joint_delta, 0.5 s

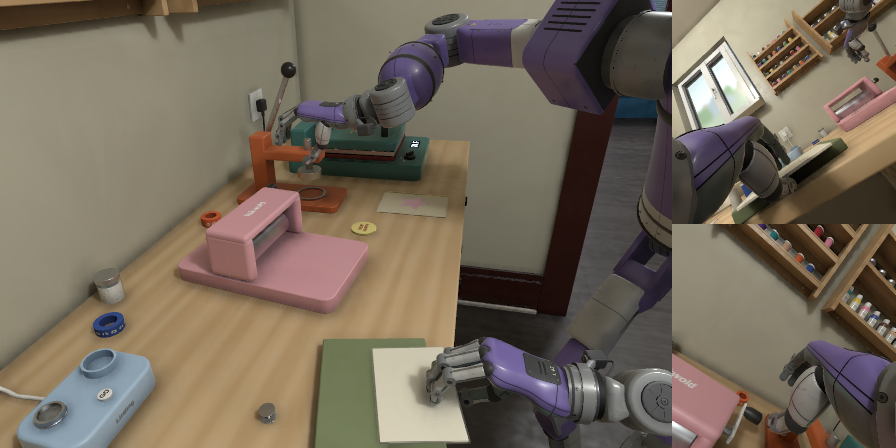R joints -18 90 33 124 8 -83 102, 484 -513 951, 35 -45 -82, 51 -65 57, 49, tips 15 15 124, 21 79 126, 4 79 125, -12 80 122. L joints 41 30 -41 101 -18 1 47, 529 2 787, 59 -52 -61, -46 41 -79, 19, tips 14 -29 124, 20 -64 125, 4 -63 124, -12 -61 121. Torso joints 368. Camera 839 311 1248, -42 -78 -47, -87 49 -4

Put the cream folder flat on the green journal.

R500500500500500500500499t500500500i500500500m500500500r500500500 L445533529552501506495504t501502501i501497501m500497501r500495501
